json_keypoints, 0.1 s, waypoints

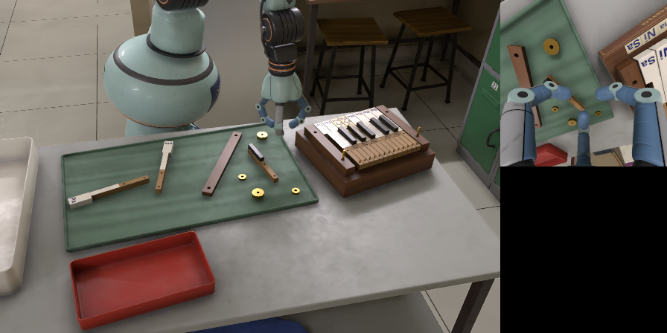R 238 -344 83, 4 -9 -100, 80 -59 9, 39, tips 0 -28 133, 23 13 132, -24 14 132. Base. Camera 192 -1398 818, -2 78 -63, 100 4 1
{"arm": {"points": [233.2, -332.9, 202.6, 214.9, -326.1, 80.6, 261.9, -361.0, 85.8], "thumb": [0.0, -27.8, 132.9], "index": [23.4, 13.4, 132.1], "middle": [-23.6, 13.8, 132.1]}, "base": [0.0, 0.0, 0.000]}

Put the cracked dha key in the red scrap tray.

{"arm": {"points": [257.7, -316.0, 205.9, 243.4, -309.7, 83.3, 287.5, -348.8, 90.5], "thumb": [0.0, -28.6, 132.9], "index": [23.6, 13.5, 132.2], "middle": [-23.2, 13.4, 132.0]}, "base": [0.1, -0.1, 0.001]}
